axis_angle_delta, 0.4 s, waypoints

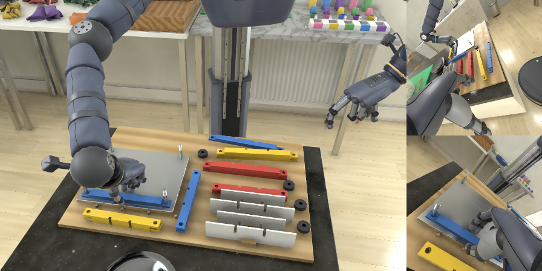R 489 -398 44, -2 0 -100, -94 34 2, 27, tips 15 25 124, 24 67 125, 7 68 125, -10 40 65, -21 38 59. L 440 180 146, 0 0 -100, 5 100 0, 96, tips 15 12 123, 24 -105 124, 6 -106 125, -10 -40 67, -21 -39 60. Base. Camera 1040 -292 635, -77 12 -62, 17 99 -2

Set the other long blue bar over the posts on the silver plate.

right position: -2.0 4.2 2.7; rotation: -0.03 -0.13 -0.99 0.8; gripper: 2.8; thumb: -0.1 0.0 0.0; index: 0.0 0.0 0.0; middle: 0.0 0.0 0.0; ring: 0.0 0.0 0.1; little: 0.0 0.1 0.1
left position: 0.0 0.0 0.0; thumb: 0.0 0.0 0.0; index: 0.0 0.0 0.0; middle: 0.0 0.0 0.0; ring: 0.0 0.0 0.0; little: 0.0 0.0 0.0
